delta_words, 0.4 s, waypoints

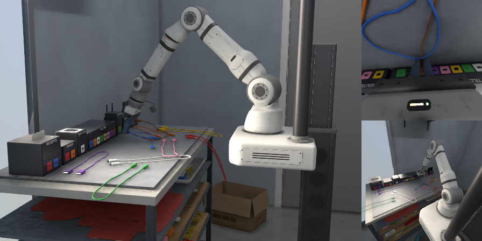R -246 390 1984, -35 93 8, -22 0 -98, 10. Base. Camera 434, 0 17 99, 100 0 0

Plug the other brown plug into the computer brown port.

R left 4 down 1 away 1 tipaway 0 close 10 B500500500
